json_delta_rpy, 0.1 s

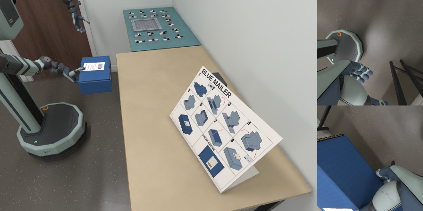R 462 -258 863, 100 2 0, 0 0 -100, 78, tips 13 -8 103, 18 86 105, 4 80 106, -10 80 103. L 450 273 922, 78 -31 -55, 57 0 82, 60, tips 12 -3 105, 18 -76 105, 3 -75 106, -11 -76 102. Base. Camera 689 -1197 1511, 14 69 -71, 98 -20 1

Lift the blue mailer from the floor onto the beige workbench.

{"right": {"position": {"x": 14.6, "y": 0.1, "z": -0.4}, "grip": 0.78}, "left": {"position": {"x": 0.4, "y": 0.1, "z": -0.2}}}
